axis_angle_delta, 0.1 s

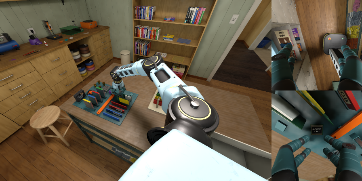R 567 -488 60, 18 -13 -97, 60 80 0, 32, tips 19 -24 131, 19 24 131, -19 24 131, -19 -24 131. L 300 357 232, 0 0 -100, 0 -100 0, 112, tips 19 66 131, 19 -66 131, -19 -66 131, -19 66 131. Base. Head -55 44. Camera 100 -67 660, 41 -59 -70, -82 -57 0

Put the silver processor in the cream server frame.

right position: 0.0 0.0 -0.3; gripper: 3.2; thumb: 0.0 0.0 0.0; index: 0.0 0.1 0.0; middle: 0.0 0.1 0.0; ring: 0.0 0.0 0.0
left position: 0.0 0.0 0.0
base: 0.0 0.0 0.0
